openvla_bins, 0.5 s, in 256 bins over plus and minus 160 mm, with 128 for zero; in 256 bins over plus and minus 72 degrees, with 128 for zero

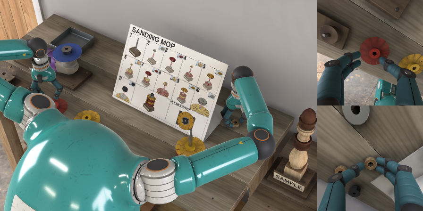R 285 56 1946, 2 66 75, -97 20 -15, 26, tips 0 -22 145, 12 22 146, -12 22 146. L -419 -39 2010, 2 70 72, 98 11 -14, 42, tips 0 30 146, 12 -29 147, -12 -29 147. Base. Camera 1468, -3 -69 -72

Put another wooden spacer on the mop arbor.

128 129 129 128 128 128 18 128 134 126 128 123 126 128 124 127 128 128 128 128 128 128 84 128 128 128 128 128 128 128 128 128 128 128 128
